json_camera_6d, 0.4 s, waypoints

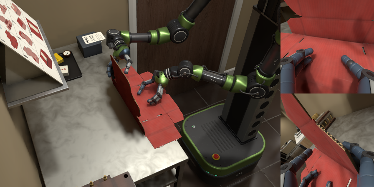R -102 -94 1454, -9 90 -43, -82 18 55, 70, tips 0 -45 146, 12 44 147, -12 40 147. L 25 15 1527, -67 74 -8, -63 -49 60, 69, tips 0 43 145, 12 -42 147, -12 -45 146. Base. Camera 2013, 0 -68 -74
{"right": {"position": [-0.102, -0.094, 1.454], "rotation": [-0.569, -0.407, -0.715, -0.817, 0.180, 0.547], "gripper": 0.070, "thumb": [0.000, -0.045, 0.146], "index": [0.012, 0.044, 0.147], "middle": [-0.012, 0.040, 0.147]}, "left": {"position": [0.025, 0.015, 1.527], "rotation": [-0.407, -0.453, -0.793, -0.626, -0.494, 0.603], "gripper": 0.069, "thumb": [0.000, 0.043, 0.145], "index": [0.012, -0.042, 0.147], "middle": [-0.012, -0.045, 0.146]}, "base": [0.000, 0.000, 0.000]}

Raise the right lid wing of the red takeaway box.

{"right": {"position": [-0.176, -0.075, 1.461], "rotation": [-0.792, -0.312, -0.525, -0.597, 0.214, 0.773], "gripper": 0.071, "thumb": [0.000, -0.045, 0.146], "index": [0.012, 0.044, 0.147], "middle": [-0.012, 0.042, 0.146]}, "left": {"position": [0.027, 0.023, 1.532], "rotation": [-0.427, -0.448, -0.786, -0.626, -0.481, 0.614], "gripper": 0.070, "thumb": [0.000, 0.043, 0.145], "index": [0.012, -0.043, 0.147], "middle": [-0.012, -0.042, 0.146]}, "base": [0.000, 0.000, 0.000]}
